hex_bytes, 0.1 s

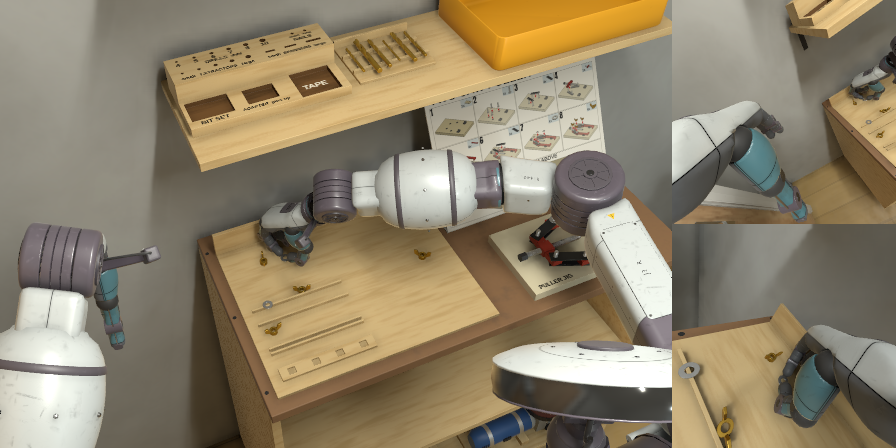R -129 1188 1052, 0 100 0, -80 0 59, 3, tips 24 40 133, 27 73 135, 9 54 89. L -358 878 694, 0 100 0, 40 0 -92, 119, tips 22 14 152, 30 -130 154, 6 -130 154. Base. Camera 1195, -1 72 69, 100 2 0

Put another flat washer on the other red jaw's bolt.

8008007CA800800800FFF800800800800800800800800800800800800800800800000800800800800800800800800800800800800
